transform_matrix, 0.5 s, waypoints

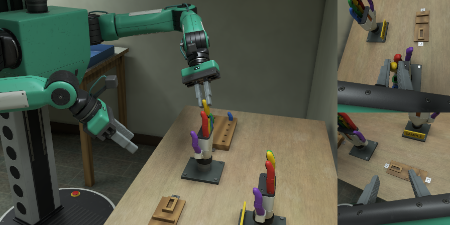R 663 -281 1006, 50 49 -71, 70 -71 0, 58. L 727 10 1025, 44 -53 -72, -89 -23 -38, 15. Base. Camera 1161 -931 1431, -47 79 -39, 86 51 1
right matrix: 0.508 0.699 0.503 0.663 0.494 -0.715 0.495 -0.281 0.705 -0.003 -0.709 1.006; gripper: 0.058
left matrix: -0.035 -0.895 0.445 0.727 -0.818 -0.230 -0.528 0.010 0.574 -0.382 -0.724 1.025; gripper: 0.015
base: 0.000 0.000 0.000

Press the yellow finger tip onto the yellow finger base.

right matrix: 0.511 0.703 0.495 0.662 0.497 -0.711 0.497 -0.281 0.701 -0.008 -0.713 1.007
left matrix: -0.035 -0.894 0.446 0.727 -0.817 -0.232 -0.528 0.009 0.575 -0.383 -0.723 1.014; gripper: 0.000
